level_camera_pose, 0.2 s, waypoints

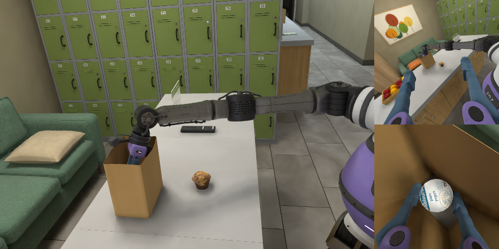R -233 550 784, -36 89 -29, -30 18 94, 65. L 439 195 467, -68 17 72, 73 9 67, 100. Camera 656, -3 43 90, 100 8 0
R442638446464589471470518594065 L610549367432517572573509567100

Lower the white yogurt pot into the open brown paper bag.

R443648446466590472459513590064
